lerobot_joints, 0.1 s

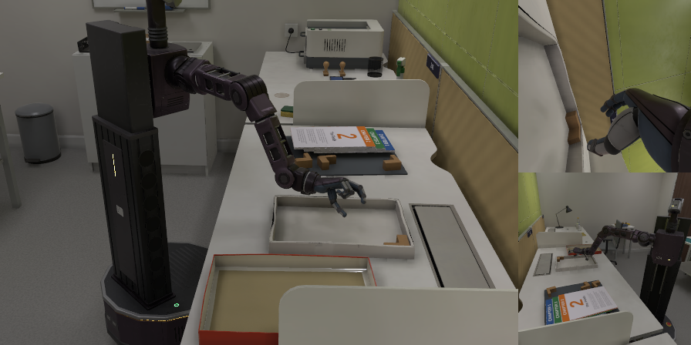R joints 32 100 -116 69 -31 -55 154, 127 -807 90, -4 -82 -57, 68 -44 59, 49, tips 13 9 105, 20 71 105, 6 71 105, -8 34 56, -18 33 50. Torso joints 578. Base. Camera -941 -1627 812, 60 68 -42, 75 -67 -1
{"j1.pos": 32.3, "j2.pos": 99.8, "j3.pos": -116.0, "j4.pos": 69.1, "j5.pos": -31.3, "j6.pos": -55.5, "j7.pos": 153.6, "grip.pos": 61, "thumb_x.pos": 12.6, "thumb_y.pos": 8.6, "thumb_z.pos": 104.7, "index_x.pos": 19.8, "index_y.pos": 70.6, "index_z.pos": 105.4, "middle_x.pos": 5.5, "middle_y.pos": 70.6, "middle_z.pos": 105.2, "ring_x.pos": -8.4, "ring_y.pos": 33.6, "ring_z.pos": 55.7, "little_x.pos": -18.1, "little_y.pos": 33.1, "little_z.pos": 49.6, "t1.pos": 578.2, "forward.pos": 0.0, "left.pos": 0.0, "turn_left.pos": 0.0}

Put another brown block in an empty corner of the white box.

{"j1.pos": 32.3, "j2.pos": 99.5, "j3.pos": -116.2, "j4.pos": 68.7, "j5.pos": -31.3, "j6.pos": -55.3, "j7.pos": 154.1, "grip.pos": 62, "thumb_x.pos": 12.7, "thumb_y.pos": 8.3, "thumb_z.pos": 104.7, "index_x.pos": 19.8, "index_y.pos": 70.8, "index_z.pos": 105.4, "middle_x.pos": 5.5, "middle_y.pos": 71.1, "middle_z.pos": 105.2, "ring_x.pos": -8.4, "ring_y.pos": 33.6, "ring_z.pos": 55.1, "little_x.pos": -17.9, "little_y.pos": 33.1, "little_z.pos": 49.4, "t1.pos": 578.2, "forward.pos": 16.6, "left.pos": 12.0, "turn_left.pos": -1.3}
